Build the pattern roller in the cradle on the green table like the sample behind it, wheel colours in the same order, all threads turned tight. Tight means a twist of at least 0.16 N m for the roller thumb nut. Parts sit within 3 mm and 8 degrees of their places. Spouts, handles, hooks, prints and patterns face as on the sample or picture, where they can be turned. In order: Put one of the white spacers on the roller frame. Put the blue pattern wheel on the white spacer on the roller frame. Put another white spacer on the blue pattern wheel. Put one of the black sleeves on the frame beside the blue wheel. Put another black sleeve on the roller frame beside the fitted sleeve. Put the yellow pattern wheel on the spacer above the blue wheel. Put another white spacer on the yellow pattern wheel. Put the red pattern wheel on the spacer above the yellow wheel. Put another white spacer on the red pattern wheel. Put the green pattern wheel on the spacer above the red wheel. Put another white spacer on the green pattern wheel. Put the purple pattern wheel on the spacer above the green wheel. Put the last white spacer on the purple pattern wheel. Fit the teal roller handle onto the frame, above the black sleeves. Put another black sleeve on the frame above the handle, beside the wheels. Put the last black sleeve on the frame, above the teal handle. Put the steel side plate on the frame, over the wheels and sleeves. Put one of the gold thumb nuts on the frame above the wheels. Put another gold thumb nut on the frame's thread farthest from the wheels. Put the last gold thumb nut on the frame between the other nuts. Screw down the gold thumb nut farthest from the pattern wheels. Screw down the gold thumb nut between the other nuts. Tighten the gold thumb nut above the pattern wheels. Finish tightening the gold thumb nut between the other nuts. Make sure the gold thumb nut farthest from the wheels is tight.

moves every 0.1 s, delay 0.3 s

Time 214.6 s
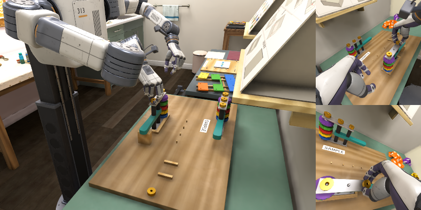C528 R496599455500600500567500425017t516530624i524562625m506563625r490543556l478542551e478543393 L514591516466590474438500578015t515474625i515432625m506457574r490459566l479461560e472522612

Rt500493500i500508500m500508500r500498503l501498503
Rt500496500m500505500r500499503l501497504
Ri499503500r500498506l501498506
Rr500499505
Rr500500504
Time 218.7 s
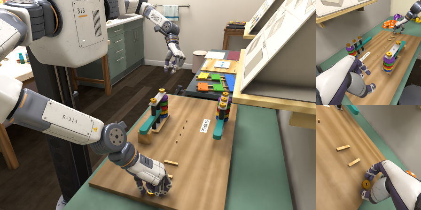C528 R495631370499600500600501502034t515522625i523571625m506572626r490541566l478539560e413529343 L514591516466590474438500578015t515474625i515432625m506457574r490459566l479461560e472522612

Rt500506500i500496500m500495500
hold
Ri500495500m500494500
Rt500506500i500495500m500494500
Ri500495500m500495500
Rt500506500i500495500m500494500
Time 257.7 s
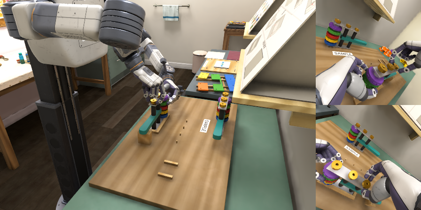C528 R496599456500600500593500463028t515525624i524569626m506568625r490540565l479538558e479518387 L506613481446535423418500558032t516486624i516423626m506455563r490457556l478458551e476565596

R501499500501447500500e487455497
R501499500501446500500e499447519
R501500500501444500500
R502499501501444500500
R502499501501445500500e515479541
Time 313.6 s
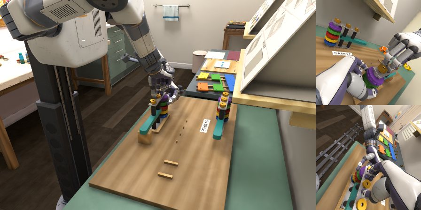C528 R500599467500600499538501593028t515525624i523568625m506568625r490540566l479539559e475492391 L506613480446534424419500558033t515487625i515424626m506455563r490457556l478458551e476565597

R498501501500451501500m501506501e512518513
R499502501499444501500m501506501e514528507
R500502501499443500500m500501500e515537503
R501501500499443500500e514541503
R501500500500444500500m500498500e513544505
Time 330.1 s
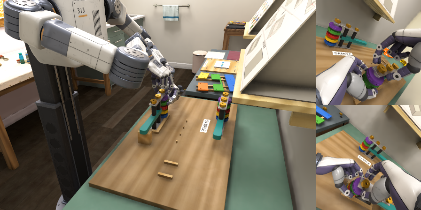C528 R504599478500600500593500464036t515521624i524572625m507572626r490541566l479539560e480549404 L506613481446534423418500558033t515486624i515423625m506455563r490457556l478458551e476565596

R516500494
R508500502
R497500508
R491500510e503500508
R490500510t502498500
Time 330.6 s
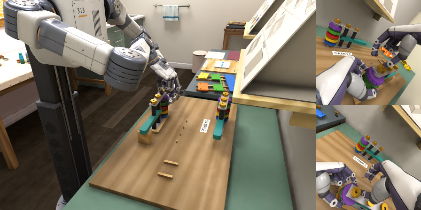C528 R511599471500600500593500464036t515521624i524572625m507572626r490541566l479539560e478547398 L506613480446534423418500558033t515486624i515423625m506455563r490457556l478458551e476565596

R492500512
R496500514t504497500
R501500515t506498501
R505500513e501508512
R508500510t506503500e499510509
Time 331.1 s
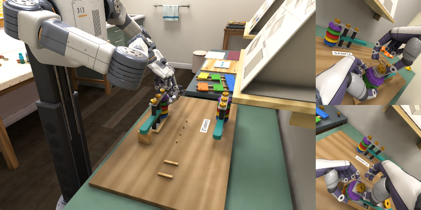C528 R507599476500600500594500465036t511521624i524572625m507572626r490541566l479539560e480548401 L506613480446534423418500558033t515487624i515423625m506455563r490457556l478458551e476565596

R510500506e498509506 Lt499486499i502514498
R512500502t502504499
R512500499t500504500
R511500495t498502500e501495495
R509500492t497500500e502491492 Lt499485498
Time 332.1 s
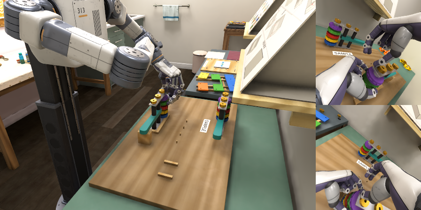C528 R515599478500600500593500464034t518523624i524572625m507572626r490541566l479539560e480549404 L506613481446534423418500558033t515486625i516423625m506455563r490457556l478458551e476565596

R488501494 Lt500483498
R488501499t497496500 Li501515497
R488500503t499495501 Lt500482497
R490500507
R492500510t502495501
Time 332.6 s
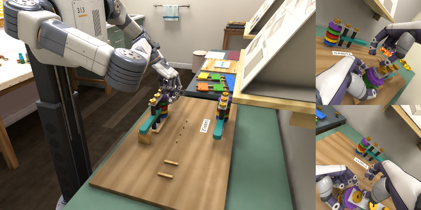C528 R511599473500600500593500464033t513524624i524572625m507572626r490541566l479539560e479549399 L506613480445534424419500558033t515487625i516424625m506455563r490457556l478458551e476565596

R496500513t503496500
R498500514t505498500
R495500511
R491500508t505502500
R492501503t502503500
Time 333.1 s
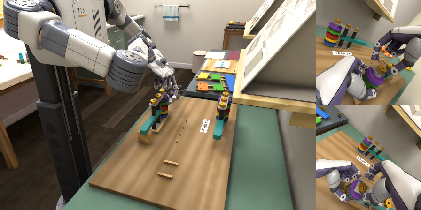C528 R507599477500600500594500465039t511518624i524572625m507572626r490541566l479539560e479550402 L506613480446534423418500558032t515486624i515423625m506455563r490457556l478458551e476565596

Rt500503500
R499500500
Re502496499
hold
hold
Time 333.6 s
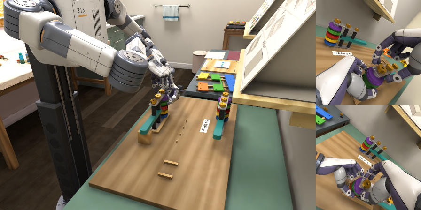C528 R504599480500600500593500464037t516520624i524572625m507572626r490541566l479539560e479552405 L506613480446534423418500558032t515486624i515423625m506455563r490457556l478458551e476565596

hold
R501500500500478500500t500502500i500499500m500498499
R501500500500456500500t500508499i500496500m500495499r500500498l500500499
R500500498500445500500t500503500i500499500m500498500r500499500l500499500e490470450
R499500498501443500500t500508498i500496499m500495499r500500498l500500499
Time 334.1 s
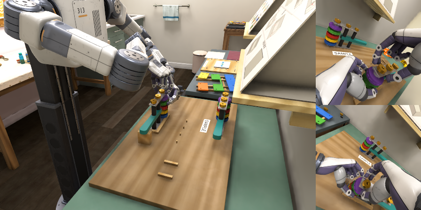C528 R504599480500600500593500464036t515521624i524572625m507572626r490541566l479539560e480551405 L506613480446534423418500558032t515486624i515423625m506455563r490457556l478458551e476565596

R500499499501442500500t500502500i500498500m500499500r500500501l500500501e488464459
R500499499501444500500t500508498i499495499m499496498r500500498l500501498
R501499500501452500500t499497501i500500501m500502501r500500501l500500501
R501499500501460500500t499496501e504456498
R501499500501465500500t499494501
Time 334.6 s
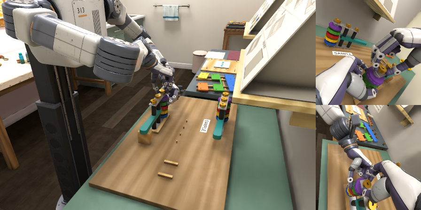C528 R504599479500600499582501557024t516528623i524568625m507567625r490540566l478539559e476538385 L506613480446534423418500558032t515486624i515423625m506455563r490457556l478458551e476565596

R502499499501468500500t500497501i500501500m500501500
R503499499500471500500t500499500e504488506 Le500500499
R502499500500472500500t500501500e500518500
R500500500500471500500e496542496
R500500500501466500500e495555501
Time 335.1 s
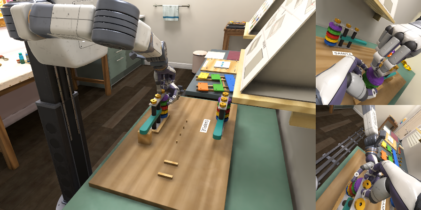C528 R504599479500600499530500596029t515524625i524568626m506568625r490540566l478539560e477518384 L506613481446534423418500558032t515486624i515423625m506455563r490457556l478458551e476565597

R500500500501458500500e500551514
R500500500500450500500
R501501501500446500500
R501500502500444500500
R500500501500442500500e518505553
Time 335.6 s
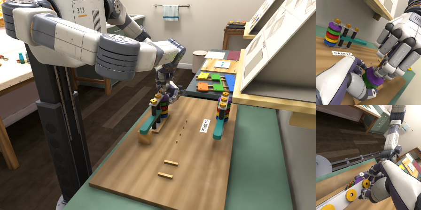C528 R505599479500600500470500595028t515525624i524569626m506569625r490540566l478539560e476536386 L506613480446534423418500558032t515486624i515423625m506455563r490457556l478458551e476565596

R500500500499452499500
R500500500499474499500
hold
R501501499499499500500
Li502517497
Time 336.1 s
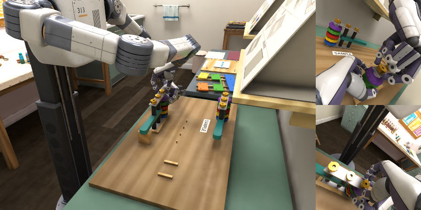C528 R505599480500600501407499537028t515525624i524569626m506569625r490540566l478539560e484541407 L506613481446534423418500558032t515486624i515423625m506455563r490457556l478458551e476565596

hold
R500500500
Rt500505500i500495500m500495500
Ri500494500 Lt500482498i501518497
R500500500t500505500i500494500m500495500
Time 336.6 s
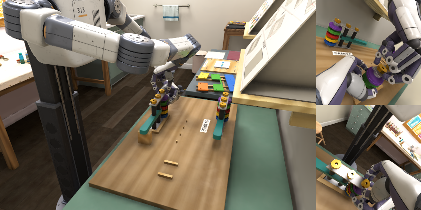C528 R505599480500600500406500534028t515525624i524569626m506569625r490540566l478539560e484540410 L506613481446534423418500558032t515486624i516423625m506455563r490457556l478458551e476565596

Rt500505500i500494500m500495500
Rt500500499i500499500m500495500 Lt501483498i502517497
Rt500504499i500497499m500499499 Lt500485498i502515498
Rt501508497i499495498m500498498r500500497l501500498 Lt500486498i502514498
Rt500507499i499496499m500499499 Lt500487498i501514498
R500500500500503500500t500506499r500500497l501500497
R500500500500521500500r500500497l501500497 Lt500485498
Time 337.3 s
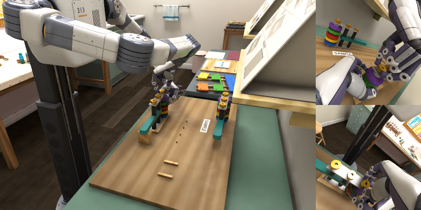C528 R505599480500600500406500534020t515528625i524564626m506562626r490540566l478539560e484540410 L506613481446534423418500558032t515486625i515423625m506455563r490457556l478458551e476565596

R500500500500542500500m500498499 Lt500484498i501516497
R500500499500554500500e481507451 Lt500483498
R500500499500557500500r500501498l500501498
R500500500500556500500t501506498 Lt500484498
R500500500501552500500t502507498i499496498m500497499r500501498e482492463
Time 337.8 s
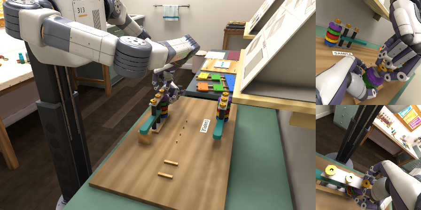C528 R505599480500600499419500559019t515529625i524563626m506563625r490540562l479539556e482542402 L506613481446534423418500558032t515486624i515423625m506455563r490457556l478458551e476565596

R499500500501548500500r500501498l500501499
R499500500500545500500l500501499e488495479
R499500500500543500500r500501498l500501499 Lt500485498i502515498
R499500501500543500500l500500499
R499500501500544500500
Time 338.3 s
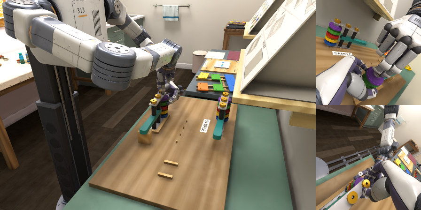C528 R505599479500600499498501600018t514530624i524563625m507563625r490541559l479540554e473540382 L506613480446534423418500558032t515486624i515423625m506455563r490457556l478458551e476565596

R500500501500547500500
R500500501500551500500
R500500501500556500500 Lt500486499i501514498
R501500501499559500500t503507498
R501500502499560500500 Lt500486498i501513498
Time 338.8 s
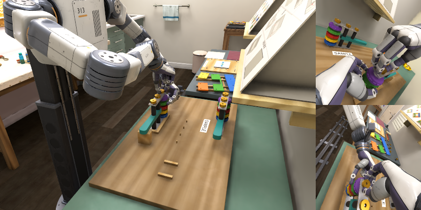C528 R504599479500600500568500573018t514530624i524563625m507563625r490542558l478541552e469546380 L506613480446534423418500558033t515486624i515423625m506455563r490457556l478458551e476565596

R501500502499560500500e509529559
R500500503499558500500e516507555
R499500503499548501500e531467542
R500500502498539501500e536443532
R501499500498535501500e530442529
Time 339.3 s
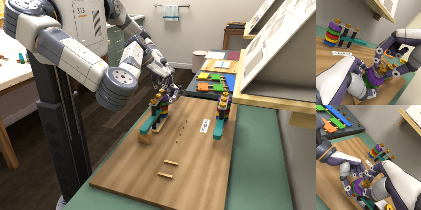C528 R505599479500600501598500482018t514529624i523563625m506563625r490542558l478541552e472563401 L506613480446534423418500558033t515486625i515423625m506455563r490457556l478458551e476565596

R500499500498526501500t504506499m499496498e517463523 Lt500485498i501515497
R500499501499514501500
hold
hold
hold
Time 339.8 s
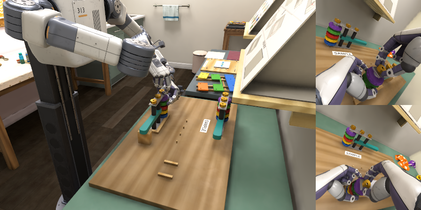C528 R505599480501600501566500425018t514530624i524563625m506564625r490542558l478541552e484544417 L506613480446534423418500558033t515486624i515423625m506455563r490457556l478458551e476565596

R500499501t502504499i500497499m500497499
Rt500501500i500499500m500499500
Rt500499500i500501500m500501500
Rt500496500i500504500m500504500 Lt500484498
hold
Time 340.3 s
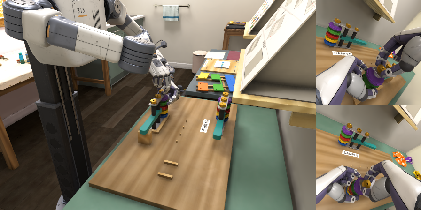C528 R504599480500600501563500423018t516530624i524563625m505564625r490542558l478541552e485543417 L506613480446534423418500558033t515487624i515424625m506455563r490457556l478458551e476565596

hold
Rr500500501l500500501
Rt500499500i500501500r500500503l500500503
R500501500500495500500m501501500r500499504
R500501500500475500500r500499504l500500503e495507482
R500501499500455500500i500501500r500500503e488516463
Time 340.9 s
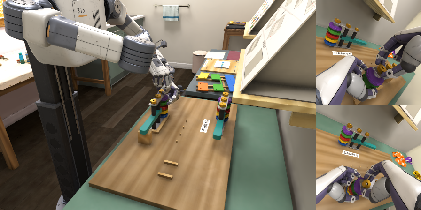C528 R504599480500600500563500423026t515526624i524567625m505568625r490542558l478541553e485543418 L506613480446534423418500558033t515486624i515424625m506455563r490457556l478458551e476565596

R499500498500444500500r500500502l500500502e486508452
R500499498500442499500r500500502e486494448
R500499499500442499500r500500502
R500500500500441500500r500500502l500500501
R500500500501441500500e486467455
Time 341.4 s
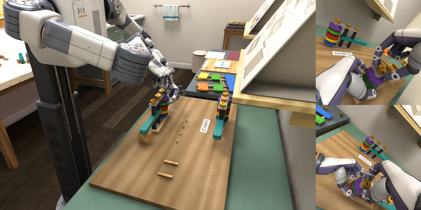C528 R504599480499600500593501464028t515526624i524568625m506569625r490541563l478541556e481546406 L506613480446534423418500558033t515486624i515424625m506455563r490457556l478458551e476565596

R500500499501442501500r500499501
R500499499501449501500r500499501l501498502
R501499500501456500500e501461494
R501499500501462500500
R502499500501467501500
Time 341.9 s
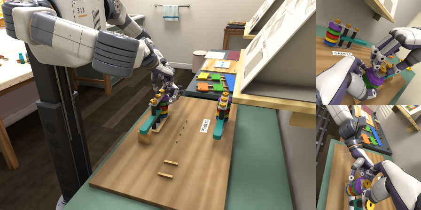C528 R504600479500600498574501568028t515526624i524569625m506569625r490541566l478541558e476533384 L506613480446534423418500558033t515486624i515424625m506455563r490457556l478458551e476565596

R503499500501471501500e504491504
R503499500501472500500e499520499
R501500500501470500500e496542497
R500500500500463500500e496555504
R500500500500455500500e500553516
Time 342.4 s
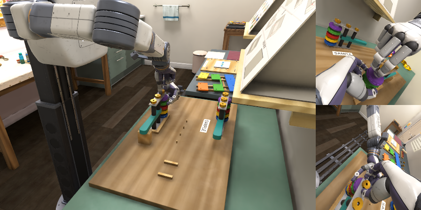C528 R504599480500600499522501598028t515526624i524569625m506569625r490540566l479539560e477518384 L506613481446534423418500558033t515486624i515424625m506455563r490457556l478458551e476565596

R500500500500449500500
R501500500500444500500 Lt499484498i502515498
R501501501500441500500
R501501501500441500500
R500500501500455500500e512503542
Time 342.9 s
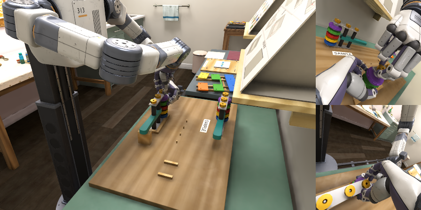C528 R505599479500600500460500592028t515526624i524569625m506569625r490540566l479539560e477539389 L506613480446534423418500558033t515486624i515424625m506455563r490457556l478458551e476565596

R500499500499477499500
R500500499
hold
hold
hold
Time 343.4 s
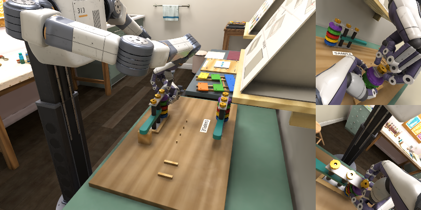C528 R505599480500600501406500534028t515526624i524569625m506569625r490540566l479539560e484542409 L506613481446534423418500558033t515486624i515423626m506455563r490457556l478458551e476565596

Lt499486498i501514497
Rm500499500
Rt500504500i500496500m500496500
Lt500484498i502515498
Ri500496500m500496500 Lt501481497i502518497
